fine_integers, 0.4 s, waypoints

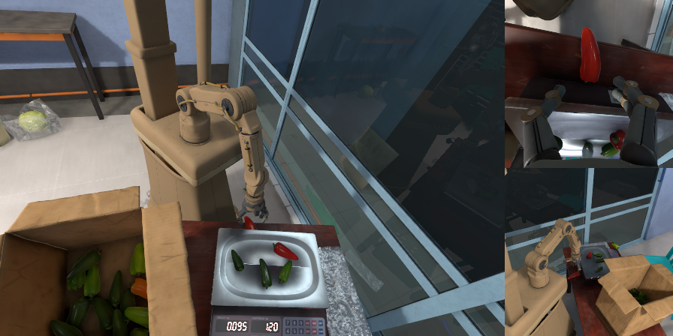R 400 -23 98, 11 -1 -99, 53 85 5, 65, tips 0 -40 122, 10 39 123, -10 40 123. Camera 606 -394 825, -38 56 -73, 73 67 14
39999,-2323,9804,8328,29176,350,6487,0,-4001,12246,967,3898,12340,-967,3953,12317

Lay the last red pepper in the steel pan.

40368,-2123,7294,8970,29646,147,5499,0,-3285,12245,967,3394,12340,-967,3449,12317
